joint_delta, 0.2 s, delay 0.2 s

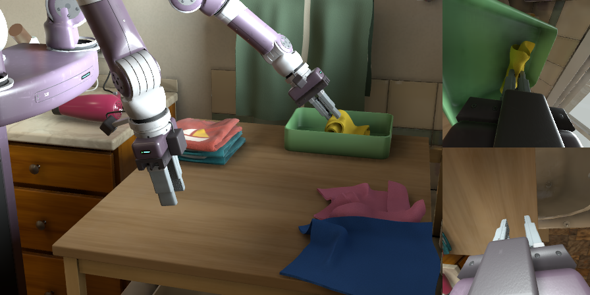R joints 15 21 47 81 29 26 -41, 474 -249 922, 17 17 -97, 4 -98 -17, 35. L joints 23 55 48 27 60 18 15, 678 390 885, 68 1 -73, 73 1 68, 9. Torso joints 756. Base. Camera 850 -1221 1383, -26 90 -34, 96 28 -1

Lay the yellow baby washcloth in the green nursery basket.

L505479512534481500504497 B500500500
